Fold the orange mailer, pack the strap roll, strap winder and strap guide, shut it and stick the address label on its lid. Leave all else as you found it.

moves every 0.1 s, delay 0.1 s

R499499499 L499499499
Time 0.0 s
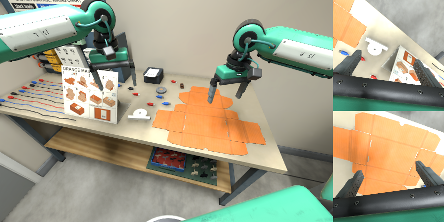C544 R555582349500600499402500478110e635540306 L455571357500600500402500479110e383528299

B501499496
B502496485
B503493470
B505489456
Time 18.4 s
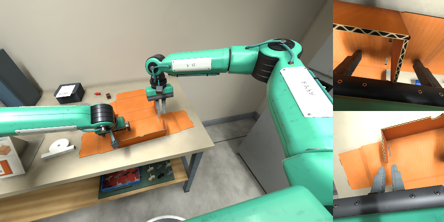C544 R493611363507597477403500474014e575542344 L439631352489591541404500473109e365554291

R488502541489500496507
R489502537490500496500
R490502533491500497500
R492510526492500498503
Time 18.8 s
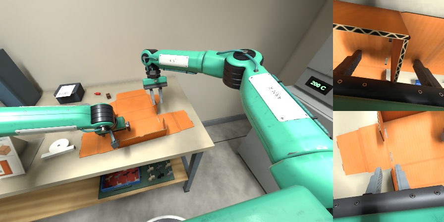C544 R488612383511590457403500474027e549552347 L439631352489591541404500473109e365554291

R496525515494500498500
R499532506497500498500
R501526500
R501515498
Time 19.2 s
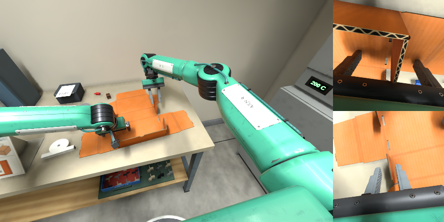C544 R486622389513585450403500474030e537562345 L439631352489591541404500473109e365554291

hold
R500501498
hold
hold
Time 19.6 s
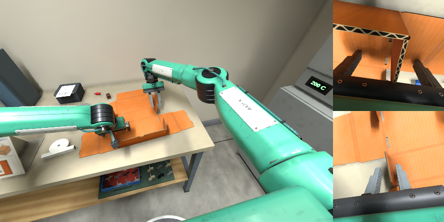C544 R486625389514586450403500474030e538562345 L439631352489591541404500473109e365554291

R496500505500497500490
R492500508500495500470
R493499504
R499499501
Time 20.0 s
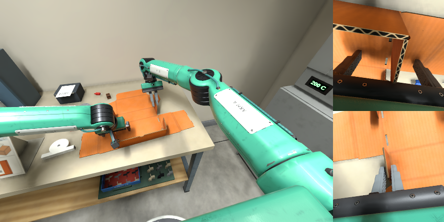C544 R484625391516586451405500470002e529564343 L439631352489591541404500473109e365554291

hold
R502499501501500500500
R502497500505500501500
R502495498510500503500
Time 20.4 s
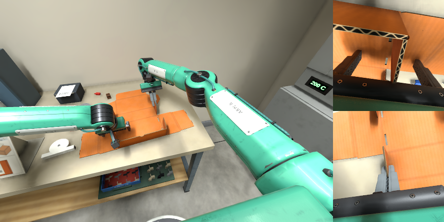C544 R484625391516586451405500469002e529564343 L439631352489591541404500473109e365554291

R504493497516500505500e550473510
R504492495520500506500e553471507
R505491493522500507500e552471503
R505491492524500508500
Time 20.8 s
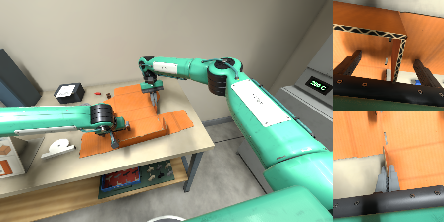C544 R484623389510595470405500469002e549554347 L439631352489591541404500474109e365554291

R505491491524500508500
R505492490524500508500
R504494489524500508500
R504495488524500508500
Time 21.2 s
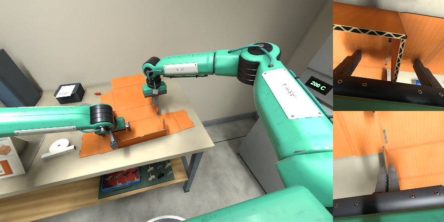C544 R486620385499600506405500470002e569543345 L440631352490591541403501475109e365554290

R505496488524500508500
R505497487523499508500
R505499486523499507500
R504500486523499507500 L499516497503498503475
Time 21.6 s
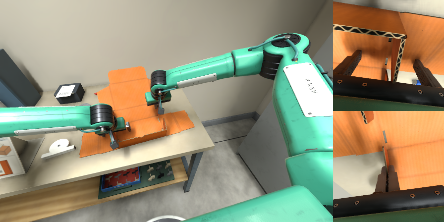C544 R488619380487590542404500470002e580538342 L440631352490591541403500475109e365554291

R503501487521499507500 L498513499507498504500
R503503488519499507500 L497510502512499505460
R503504490517499506500 L497508502511499504473
R503504492516500505500 L498507499507499503466
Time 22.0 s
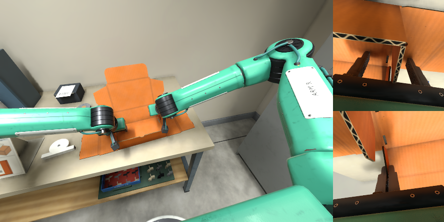C544 R489619375478570569405500470002e584542342 L439631352488588546403500475069e365554291

R502505494512500504500
R502504496508500502500e496510502 L500507497504500501481
R501504497504500501500e497503502
R501503499e498502501 L499507498503500501479
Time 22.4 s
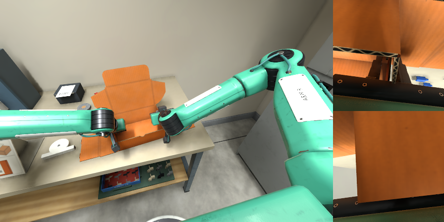C544 R490620372474553581405500469002e585548343 L439631353487586549403500474020e365555290

hold
L501507498
hold
hold
hold
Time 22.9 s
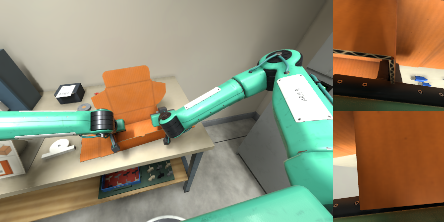C544 R490621372474552582405500469002e585549343 L439631353487586550404501474002e365555290

R500502500499501500518
hold
hold
hold
R501498499
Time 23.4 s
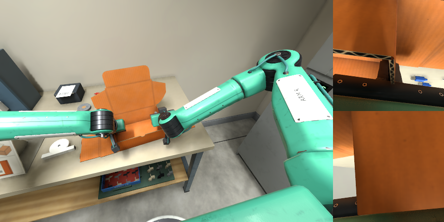C544 R490621372475552581405500470020e584549343 L439631353487586550404501474002e365555290

R502481497499499499500
R504464496497499499500
R509471497491500498500
R513490499485500496500
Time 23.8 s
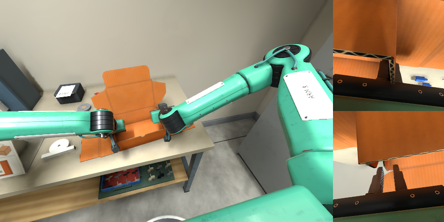C544 R491612371474556579405500469020e589540340 L439631353487586550403501474002e365555290

R514500501483500495500
R514502500483499495500
R514502499483499496500
R515501498483500496500
